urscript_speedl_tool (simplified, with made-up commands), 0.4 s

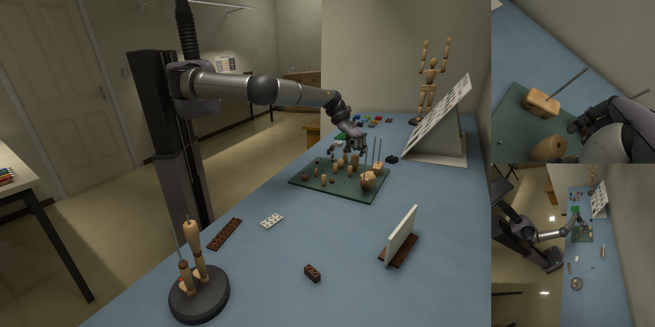R 348 336 757, 5 100 2, 46 0 -89, 22, tips 13 16 105, 13 63 106, 5 37 62, -9 34 56. Base. Camera 1143, -5 40 91, 99 12 0

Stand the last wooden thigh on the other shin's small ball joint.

speedl(in_tool([-0.001, 0.002, 0.040, 0.00, 0.00, 0.00]), a=5)
rq_move(186)
set_thumb([0.000, 0.000, 0.000])
set_index([0.000, 0.000, 0.000])
set_middle([0.000, 0.000, 0.000])
set_ring([0.000, 0.000, 0.000])
set_base([0.000, 0.000, 0.000])
